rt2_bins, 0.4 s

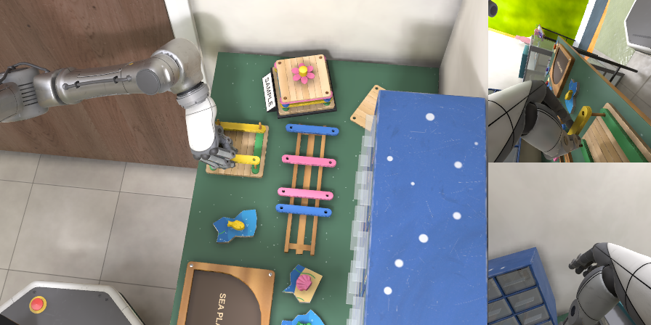R 580 -91 397, 53 58 -63, 81 -56 17, 104, tips 9 -10 133, 25 112 135, 7 113 135, -11 113 131. L 472 413 61, 56 -2 -83, 2 100 -1, 4, tips 16 -36 134, 17 -63 136, 7 -49 69, -11 -46 61. Base. Camera 649 -185 1348, -10 41 -90, 99 9 -7

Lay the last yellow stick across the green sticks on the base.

0 128 128 128 128 128 128 0 128 128 128 128 128 128 128 128 128 128 128 128 128 128 111 128 128 128 255 127 128 128 128 128 128 128 128 128 128 127 128 128 128 128
